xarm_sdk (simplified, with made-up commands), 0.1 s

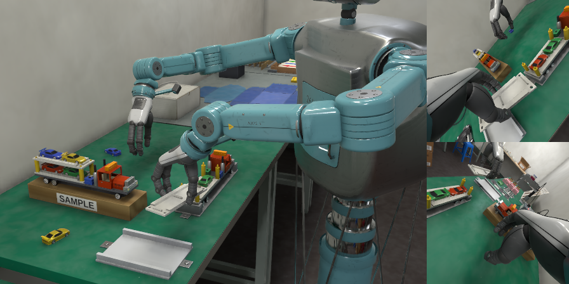R 587 -181 104, -1 0 -100, 56 83 0, 49, tips 15 15 125, 23 79 125, 7 80 125. L 570 140 107, 1 1 -100, -61 80 0, 47, tips 15 -16 124, 24 -77 125, 6 -77 125. Base. Camera 797 1048 589, -30 -88 -36, -95 32 1
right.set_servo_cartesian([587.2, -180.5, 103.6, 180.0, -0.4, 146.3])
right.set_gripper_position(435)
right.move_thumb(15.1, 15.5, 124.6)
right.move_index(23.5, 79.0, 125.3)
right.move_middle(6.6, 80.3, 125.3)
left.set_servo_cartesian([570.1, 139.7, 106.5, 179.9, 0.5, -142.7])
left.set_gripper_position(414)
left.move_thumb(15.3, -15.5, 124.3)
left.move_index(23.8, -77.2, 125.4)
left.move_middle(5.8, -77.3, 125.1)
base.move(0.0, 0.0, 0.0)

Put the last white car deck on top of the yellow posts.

right.set_servo_cartesian([604.9, -244.4, 91.6, 180.0, -0.1, 139.2])
right.set_gripper_position(401)
right.move_thumb(15.6, 20.4, 124.1)
right.move_index(23.5, 76.8, 125.2)
right.move_middle(6.6, 77.5, 125.3)
left.set_servo_cartesian([534.6, 84.6, 114.8, 179.9, -0.1, -138.1])
left.set_gripper_position(286)
left.move_thumb(17.2, -41.9, 119.0)
left.move_index(22.6, -63.0, 123.1)
left.move_middle(5.5, -64.2, 121.8)
base.move(0.0, -0.1, 0.0)
